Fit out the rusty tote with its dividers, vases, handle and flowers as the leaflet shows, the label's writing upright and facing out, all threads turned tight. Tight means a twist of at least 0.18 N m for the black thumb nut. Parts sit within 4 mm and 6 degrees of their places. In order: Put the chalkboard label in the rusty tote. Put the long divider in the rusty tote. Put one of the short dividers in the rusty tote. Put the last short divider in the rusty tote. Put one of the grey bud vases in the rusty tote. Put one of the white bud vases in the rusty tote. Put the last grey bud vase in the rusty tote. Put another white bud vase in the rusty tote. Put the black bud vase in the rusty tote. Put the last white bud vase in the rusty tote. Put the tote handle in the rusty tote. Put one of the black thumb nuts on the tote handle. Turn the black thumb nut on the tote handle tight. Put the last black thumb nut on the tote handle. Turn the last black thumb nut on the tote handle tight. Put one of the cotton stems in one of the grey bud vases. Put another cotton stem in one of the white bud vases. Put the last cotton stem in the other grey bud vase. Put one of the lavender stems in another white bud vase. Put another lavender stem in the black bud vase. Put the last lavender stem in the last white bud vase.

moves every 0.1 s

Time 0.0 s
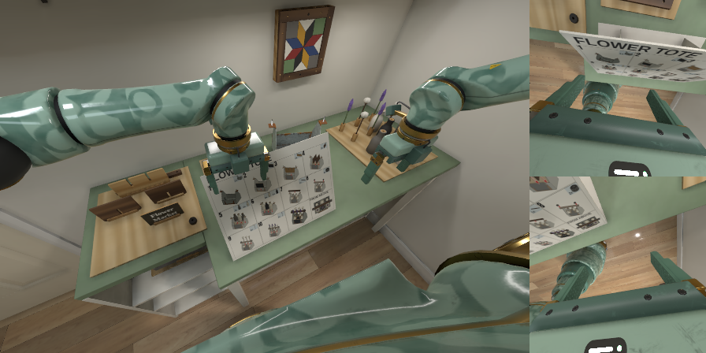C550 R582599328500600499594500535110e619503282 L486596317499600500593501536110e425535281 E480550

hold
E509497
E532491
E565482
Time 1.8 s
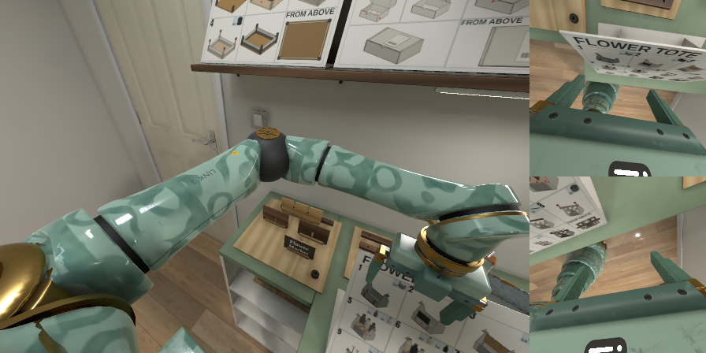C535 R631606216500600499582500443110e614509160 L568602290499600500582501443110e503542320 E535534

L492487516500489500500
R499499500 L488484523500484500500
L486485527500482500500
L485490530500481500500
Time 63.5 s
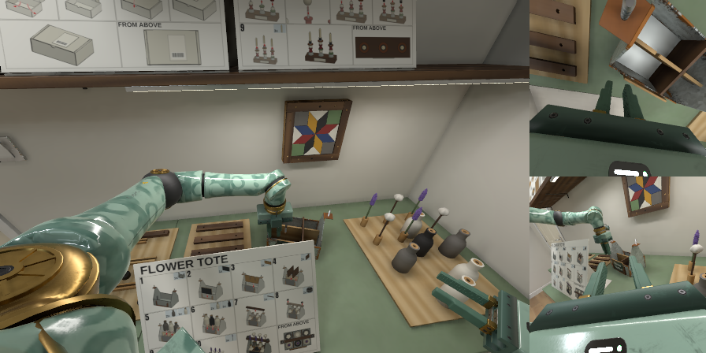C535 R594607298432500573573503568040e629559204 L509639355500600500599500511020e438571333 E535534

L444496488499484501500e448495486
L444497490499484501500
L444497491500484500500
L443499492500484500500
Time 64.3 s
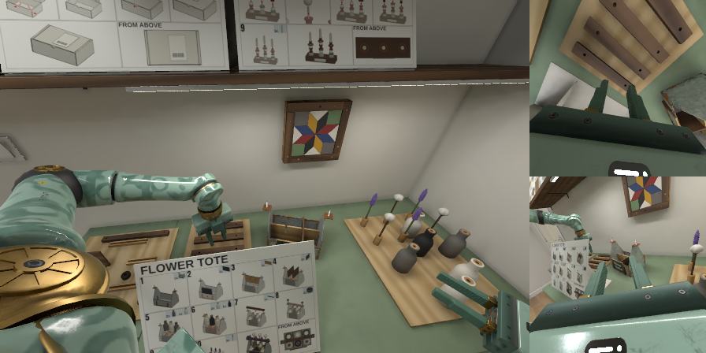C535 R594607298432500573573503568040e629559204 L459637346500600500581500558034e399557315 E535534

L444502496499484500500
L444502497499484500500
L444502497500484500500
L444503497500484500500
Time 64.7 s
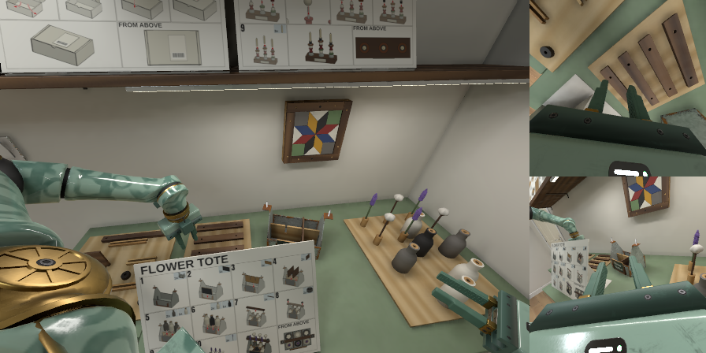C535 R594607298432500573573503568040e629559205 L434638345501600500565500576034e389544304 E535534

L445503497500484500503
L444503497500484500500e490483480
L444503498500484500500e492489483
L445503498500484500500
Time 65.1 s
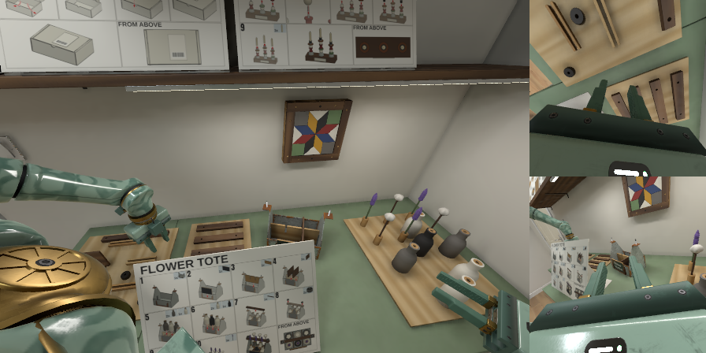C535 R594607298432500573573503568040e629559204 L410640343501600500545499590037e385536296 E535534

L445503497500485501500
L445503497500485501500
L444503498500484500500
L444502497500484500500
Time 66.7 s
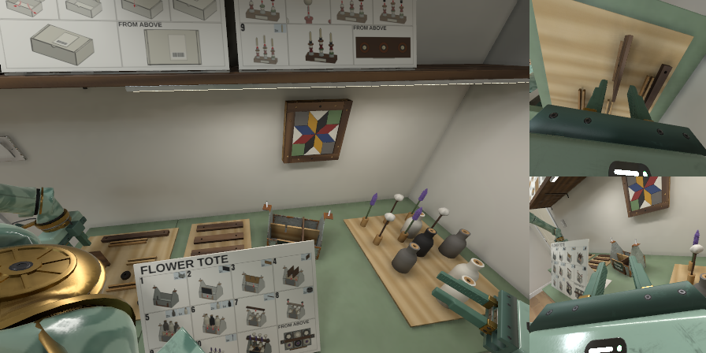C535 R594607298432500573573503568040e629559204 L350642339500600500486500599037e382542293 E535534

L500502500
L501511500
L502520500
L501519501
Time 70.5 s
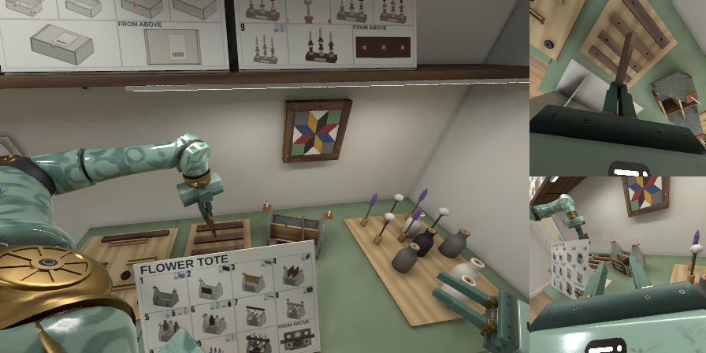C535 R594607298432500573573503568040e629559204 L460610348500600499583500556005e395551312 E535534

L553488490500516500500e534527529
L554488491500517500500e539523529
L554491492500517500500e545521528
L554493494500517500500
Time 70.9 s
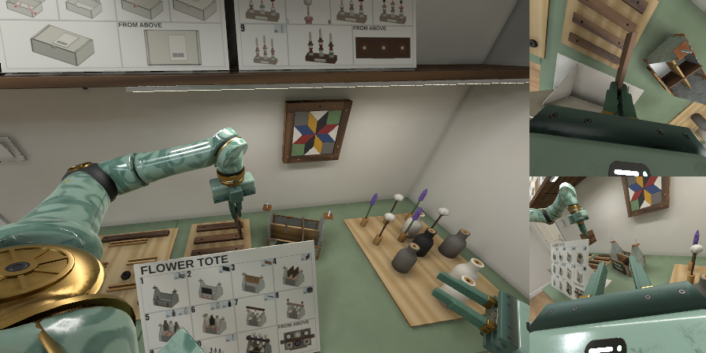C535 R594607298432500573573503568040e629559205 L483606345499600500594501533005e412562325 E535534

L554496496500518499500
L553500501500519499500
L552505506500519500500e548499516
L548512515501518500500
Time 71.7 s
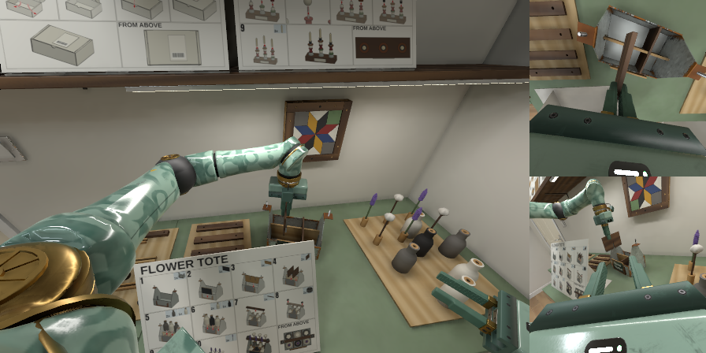C535 R594607298432500573573503568040e629559204 L519618360499600498599501486005e450563336 E535534

L509525530501506498500
L505518520501503499500
L501511512501501500500
L499505506
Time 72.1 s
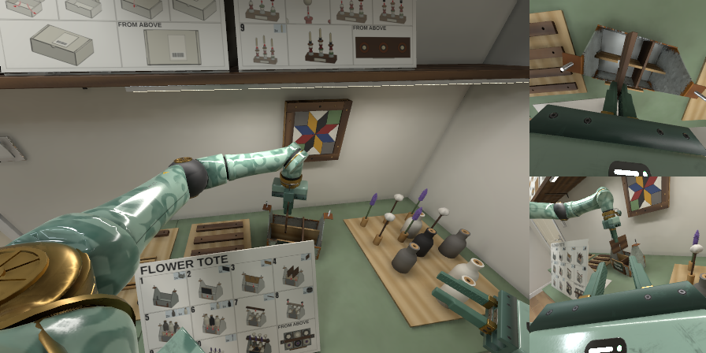C535 R594607298432500573573503568040e629559204 L521624368499600499598501481005e457565336 E535534

L499503503
hold
L500500500
hold
hold
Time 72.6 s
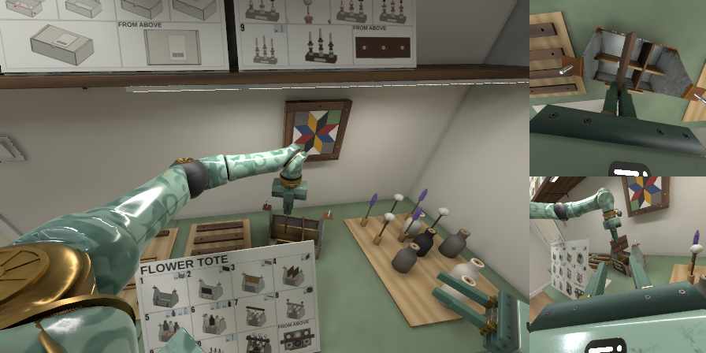C535 R594607298432500573573503568040e629559204 L521625368499600500598501482005e457565336 E535534

hold
hold
hold
L498499500
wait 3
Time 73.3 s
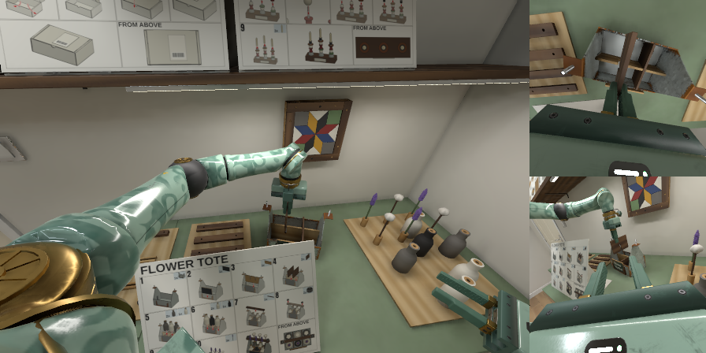C535 R594607298432500573573503568040e629559204 L521625368499600500598500482005e457565336 E535534

L500507498500501500500
L499515497
L499516497
L499513499500500500500
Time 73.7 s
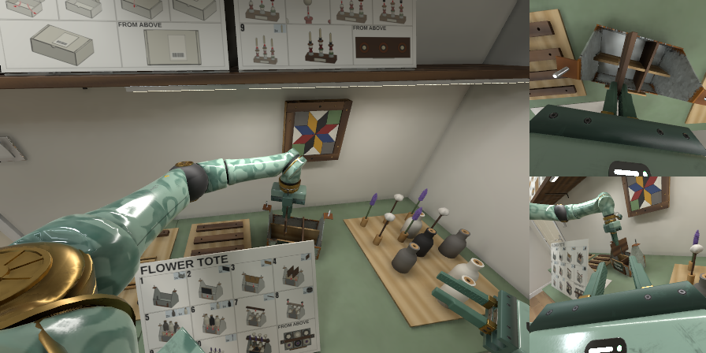C535 R594607298432500573573503568040e629559204 L521630367499600499598501481005e457567335 E535534

L499512499
L500513500
L500515500
L499517500
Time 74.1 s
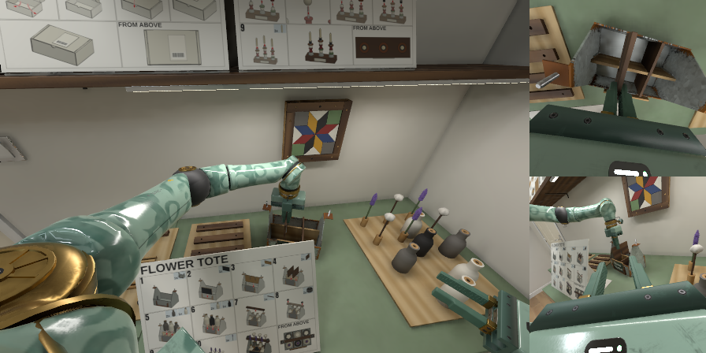C535 R594607298432500573573503568040e629559204 L520636367499600499598501481005e458570334 E535534

L500517500
L500516499
L500515499
L499515500
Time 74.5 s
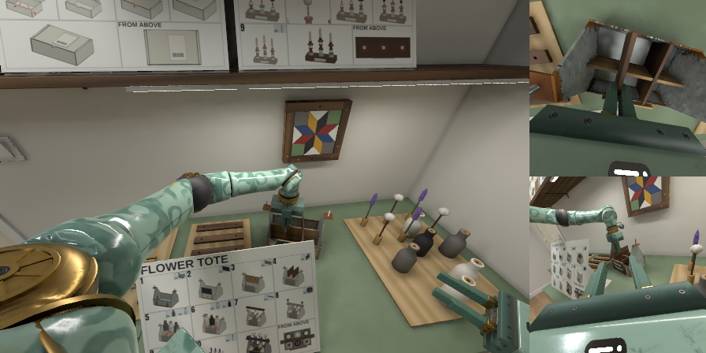C535 R594607298432500573573503568040e629559204 L521643367499600499598501480005e459574333 E535534

L498519500
L499520500
L499517499
L499511500
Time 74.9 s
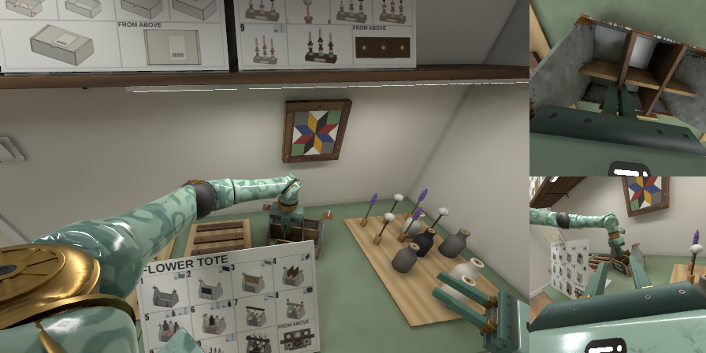C535 R594607298432500573573503568040e629559204 L520651367499600499598501480005e461577331 E535534

L499506500500500500500
L499503500
hold
hold
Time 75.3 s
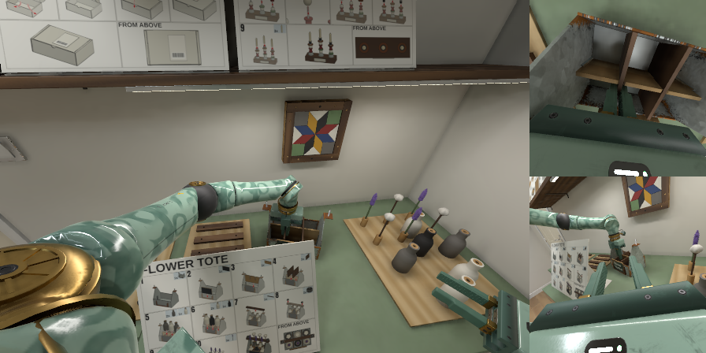C535 R594607298432500573573503568040e629559205 L521653367499600499598500480005e462578331 E535534

L499501500500500500515
hold
hold
L500499499
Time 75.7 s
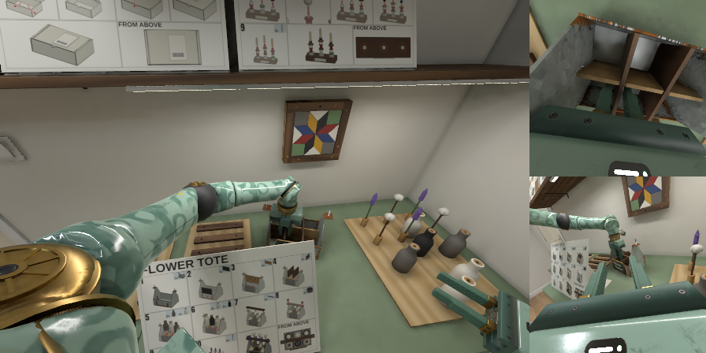C535 R594607298432500573573503568040e629559204 L520653367499600499598500480020e462578331 E535534

L500492499
L500480499
L497468497500497500500
L493459491500491500500
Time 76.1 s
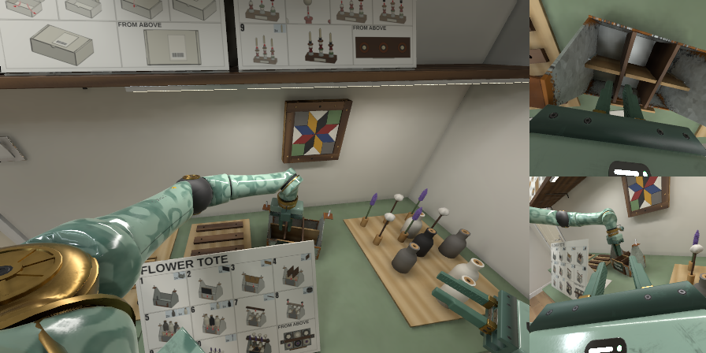C535 R594607298432500573573503568040e629559204 L519643366499600499599501484020e459575333 E535534

L486455487500487500500
L479454487500484500500
L471457491499483500500
L464461497499483501500
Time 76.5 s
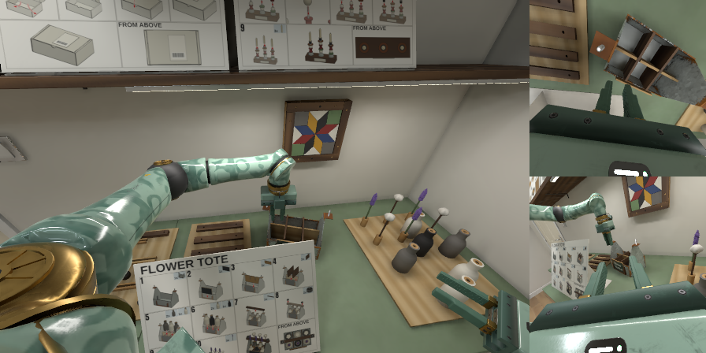C535 R594607298432500573573503568040e629559205 L512627362500600500600500504020e445566335 E535534

L458467503499483501517
L455472507499483500500
L453477510500483500513
L452480513500483500500
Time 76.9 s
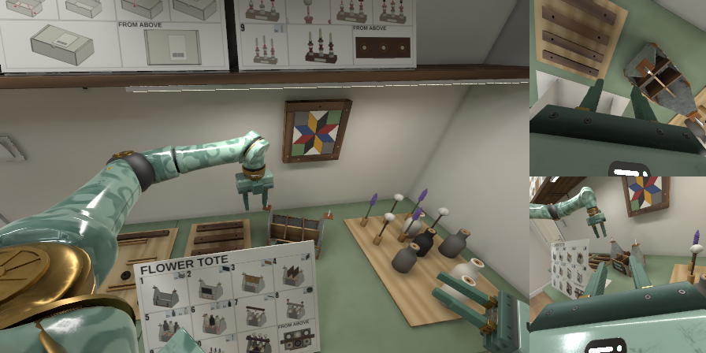C535 R594607298432500573573503568040e629559204 L491614365500600500595500532050e428559333 E535534

L451483515499483500500
L450487517499483500500
L453490518500484501500
L457492517500485501500
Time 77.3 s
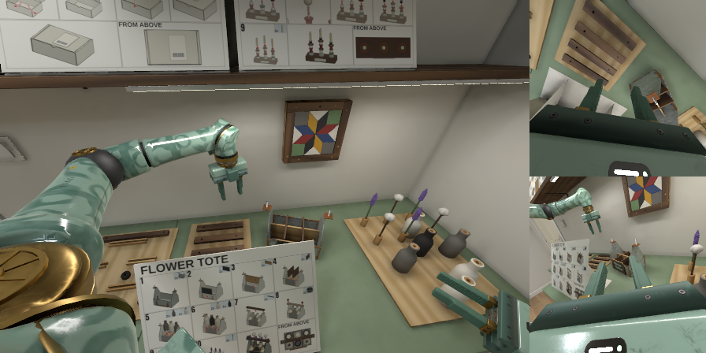C535 R594607298432500573573503568040e629559204 L473609371500600499586500551050e415555328 E535534

L466495514500488500500
L477497510500492500500
L487498505500496501500
hold
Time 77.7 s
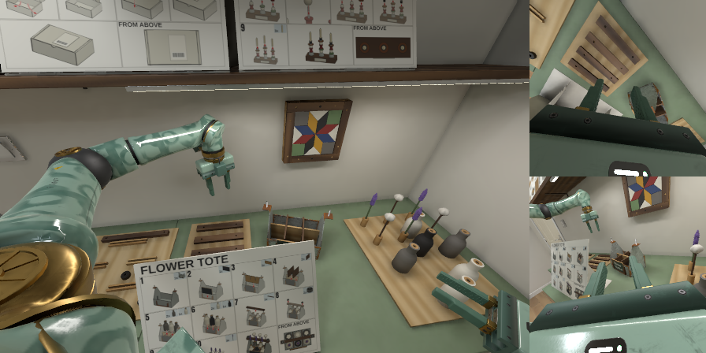C535 R594607298432500573573503568040e629559204 L461607376500600499578501562050e411553325 E535534

hold
L500500500
L500500500
R499499499501499500500
R499499497502499498500
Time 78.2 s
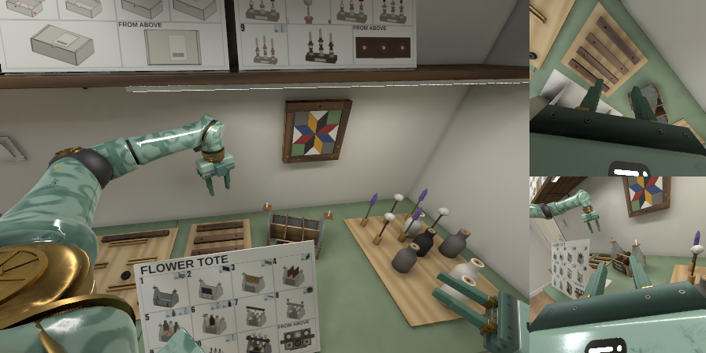C535 R594607298431500573572502569040e629559205 L461607376499600499578501562050e411553325 E535534

R499498492505497494500
R498497487508495490500
R497496481511493486500
R496496476515491482500
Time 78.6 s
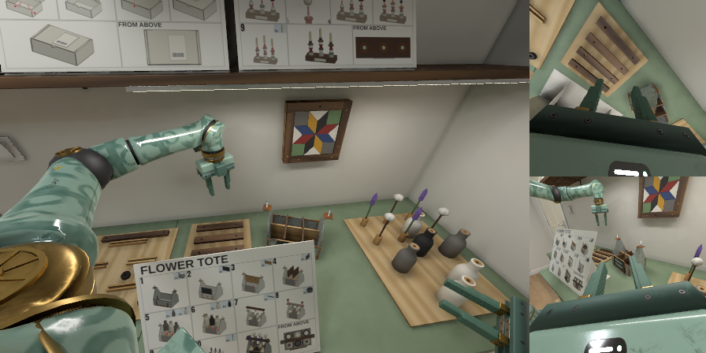C535 R593606293427502568567485573040e629558201 L461607376499600499578501562050e411553325 E535534

R496496471519489478500
R496498466522487474500
R497500461524485472500
R498503456526482469500
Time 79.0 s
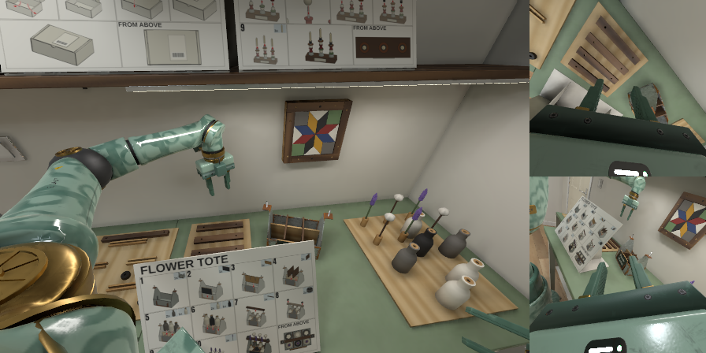C535 R592606277417513554534436569040e630555192 L461607376500600499578501562050e411553325 E535534

R501506453528480467500e499495468
R504509451530477466500e497498466
R508513449530475465500
R513516449529473464500
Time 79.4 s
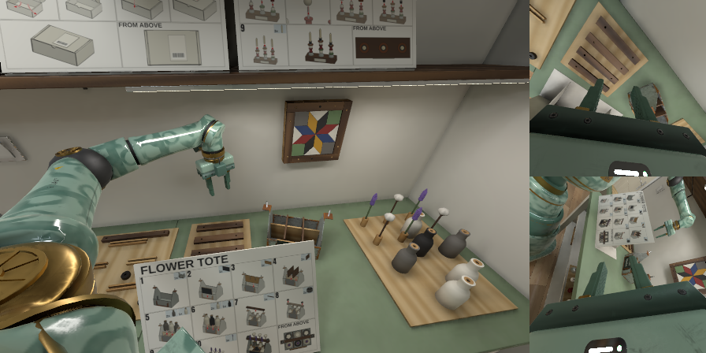C535 R594610256414537536475409534040e629553177 L461607376500600499578501562050e411553325 E535534

R518518449528471463500
R523519450526469463500
R528518451523468464500
R533517453520468465500
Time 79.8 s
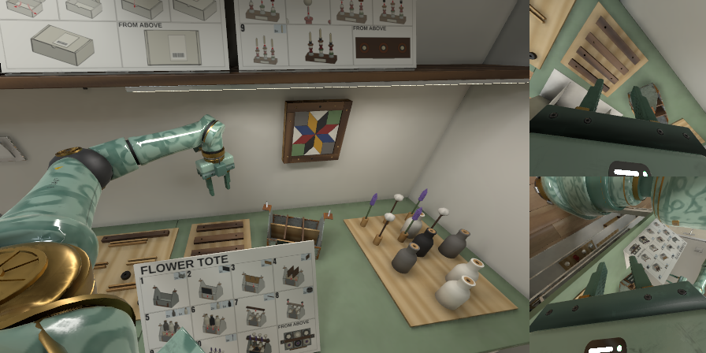C535 R605618235430569520428434479040e625550162 L461607376500600499578501562050e411553325 E535534

R536515456516468466500
R538511459511469467500
R540507462507470469500
R539503464504473472500
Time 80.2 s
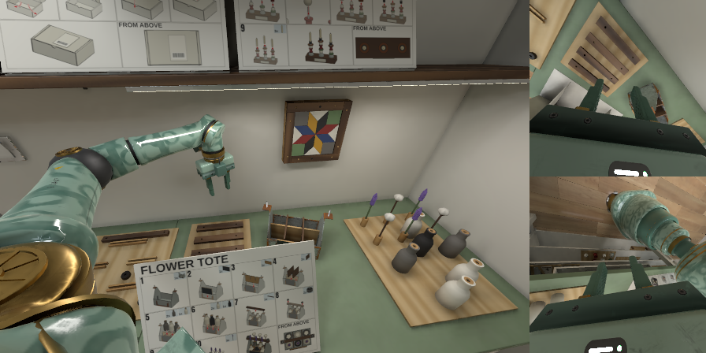C535 R622623218462592510426476437040e619550149 L461607376500600499578501562050e411553325 E535534

R537500467502476475500
R533497471500479477500
R529496475498482481500
R524495479497485484500
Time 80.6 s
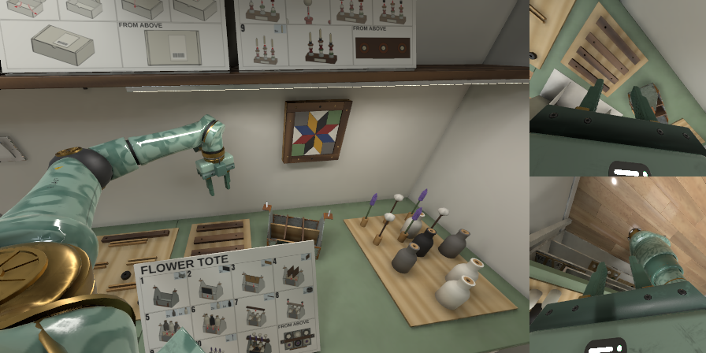C535 R635621207489599503444497417040e613550141 L461607376500600499578501562050e411553325 E535534

R518495484497489488500
R512496489497493492500
R507497494498496495500
hold
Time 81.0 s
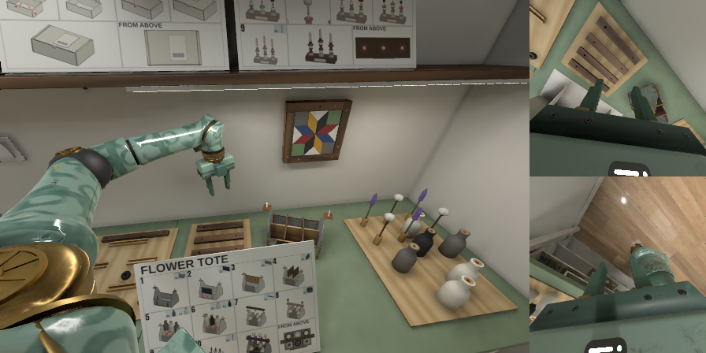C535 R640620203500600500452500412040e611549138 L461607376499600499578501562050e411553325 E535534

hold
hold
B500499502
B501497509
B502495518
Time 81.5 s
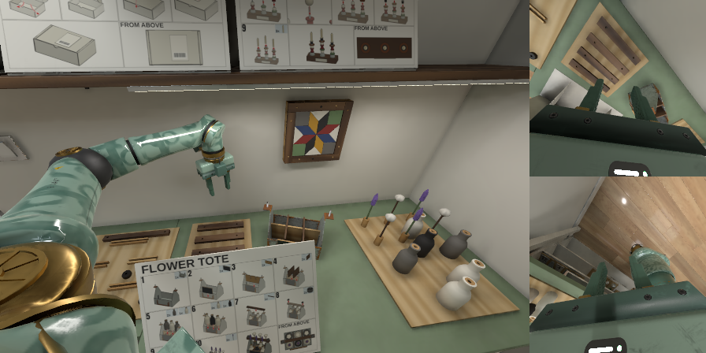C535 R640620203500600500452500412040e611549138 L462607376500600499578501562050e411554325 E535534

B502492528
B503489536
R500500499 B504487544
B505485552
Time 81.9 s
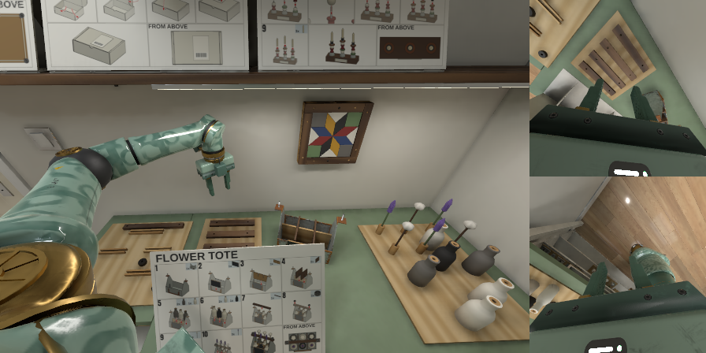C535 R640620203500600500452500412040e611549138 L462607376499600499578501562050e411553325 E535534

B506483559
B506481565
B507479571
B507478576
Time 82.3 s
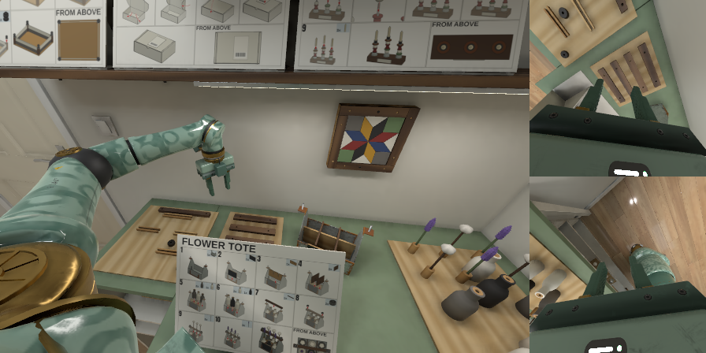C535 R640620203500600500452500412040e611549138 L462607376500600499578501562050e411553325 E535534

B508477579
B508476581
B508476582
B508476582
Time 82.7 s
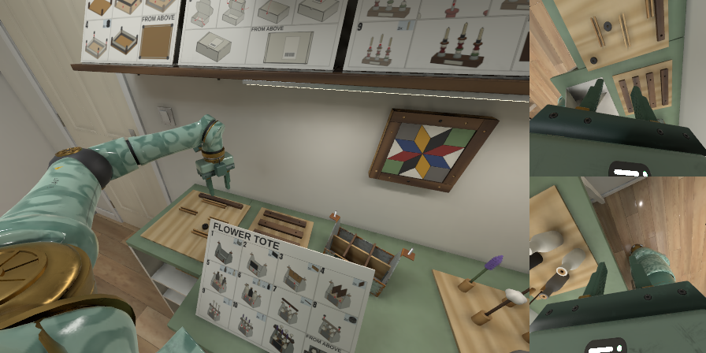C535 R640620203500600500452500412040e611549138 L461607376500600499578501562050e411553325 E535534

B508476582
B508477580
B508478576
B507478573
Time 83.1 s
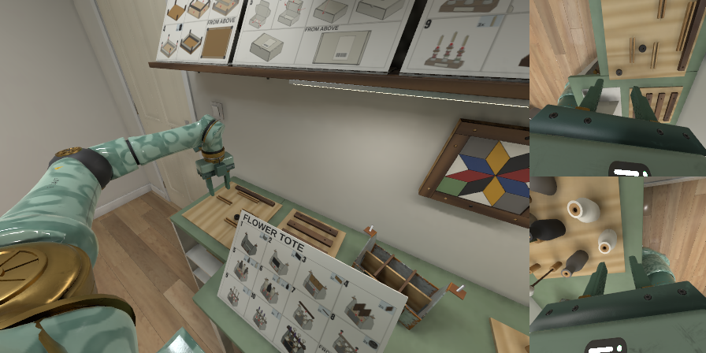C535 R640620203500600500452500412040e611549138 L461607376500600499578501562050e411553325 E535534

B506480567
B506482561
B506484555
B505486548
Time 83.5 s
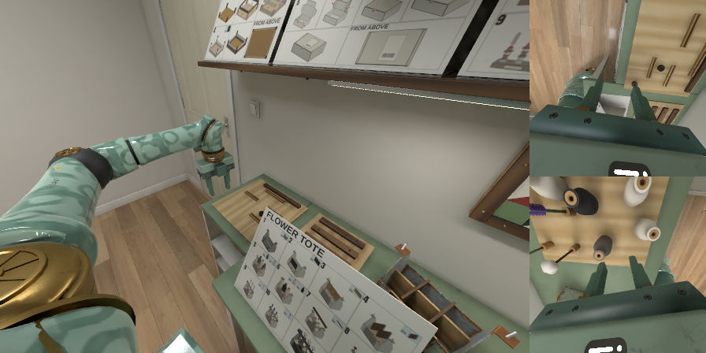C535 R640620203500600500452500412040e611549138 L461607376500600499578501562050e411553325 E535534

B503488539
B502491531
B502494522
B501496513
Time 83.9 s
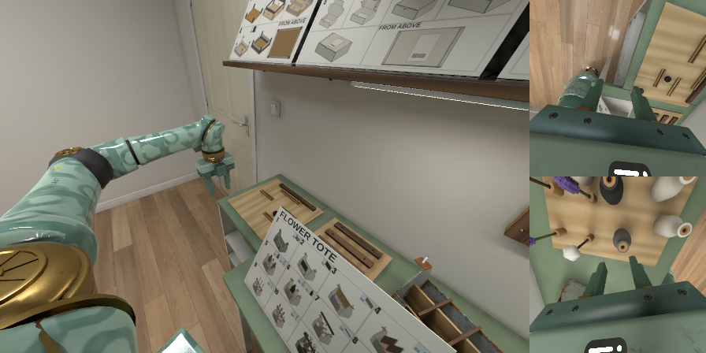C535 R640620203500600500452500412040e611549139 L461607376500600499578501562050e410554325 E535534

hold
hold
hold
hold
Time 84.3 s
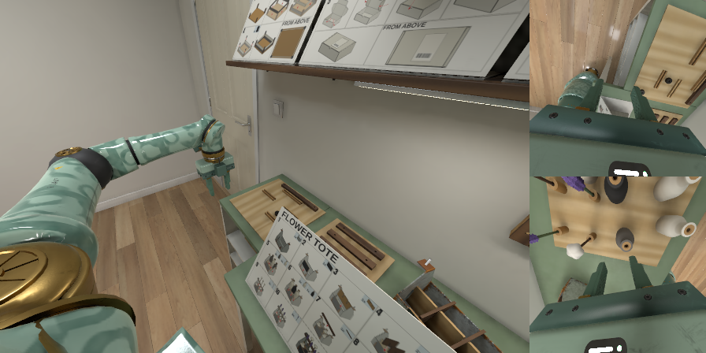C535 R640620203500600500452500412040e611549138 L461607376500600499578501562050e411553325 E535534

hold
E496500
E479500
E451500
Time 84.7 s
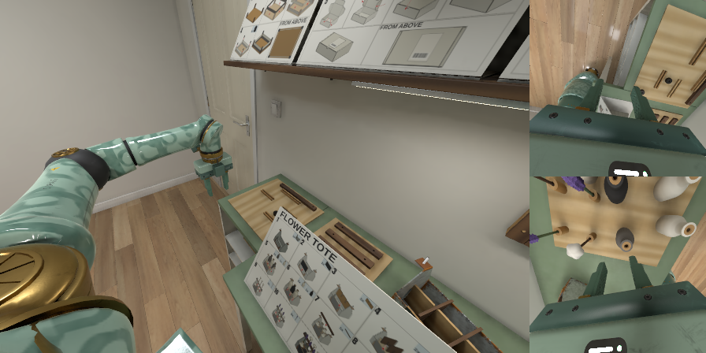C535 R640620206500600500454500411040e613549141 L458607375499600499577501564050e409553323 E534534

E418500
E388500
E365500
E351500
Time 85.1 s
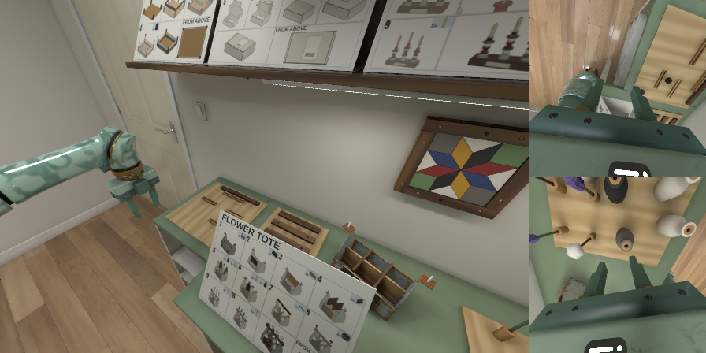C535 R636620263500600500494500400040e637549193 L401607344500600499544501590050e377553277 E510534

E346500
E352500
E368500
E393500
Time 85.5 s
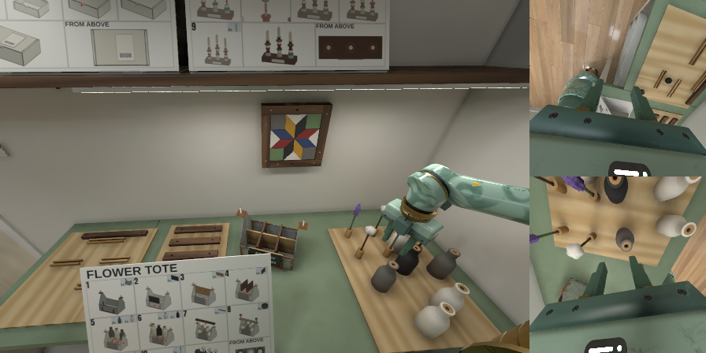C535 R587620335500600500555500416040e630549280 L350607260500600499482501598050e371553191 E473534

E425500
hold
hold
hold
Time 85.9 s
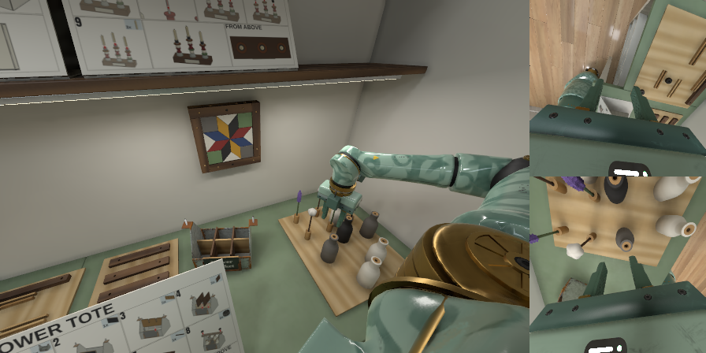C535 R556620353500600500574500433040e612549310 L346607220501600499458501591050e384553159 E458534

hold
hold
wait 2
R505511497500500500508
R510522495500501500510
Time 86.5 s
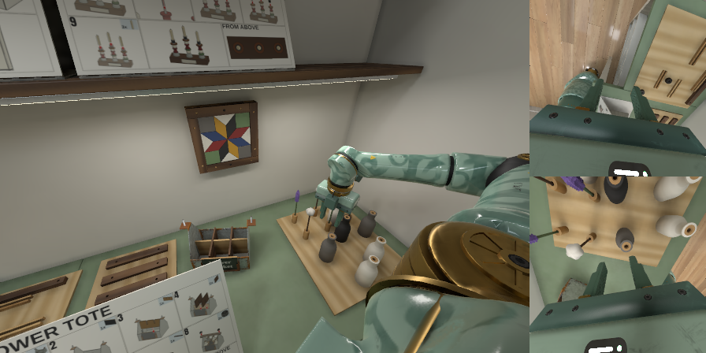C535 R556622353500600500575500433045e612549310 L346607219501600499457501590050e384553158 E458534

R512525494
R511521495
R507514496
R504508498
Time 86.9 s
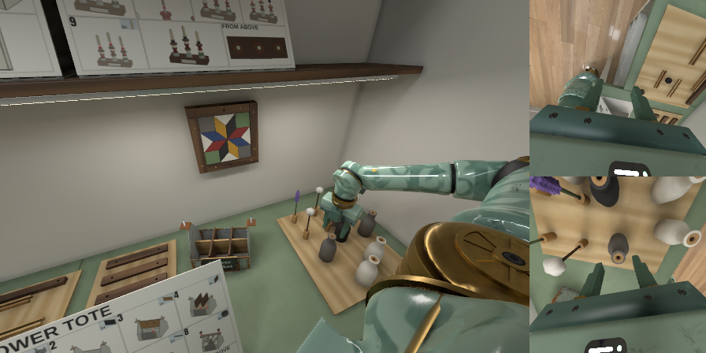C535 R560631351500600500574500433050e612549309 L346607219501600499457501590050e384553158 E458534

R502504499
hold
hold
hold
hold
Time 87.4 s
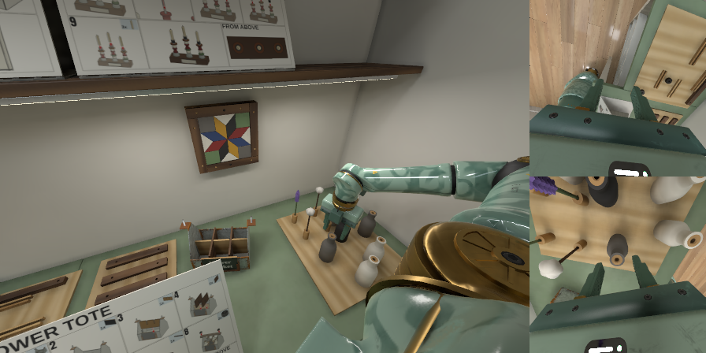C535 R560632351500600500574500433050e612549309 L346607219501600499457501590050e384553158 E458534

R500509500500501500500
R500518500
R500519501
R500515500
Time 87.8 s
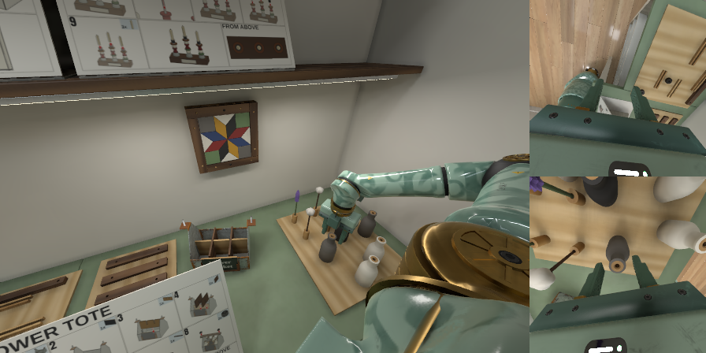C535 R560639351500600500573500432050e611549311 L346607219501600499457501590050e384553158 E458534

R500509500
R500505500
R500503500
hold
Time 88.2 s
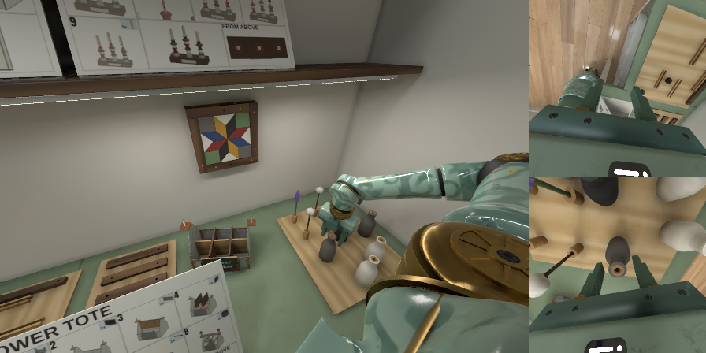C535 R560641351500600500573500432050e610550313 L346607219501600499457501590050e384553158 E458534

hold
R500500499500500500473
hold
hold
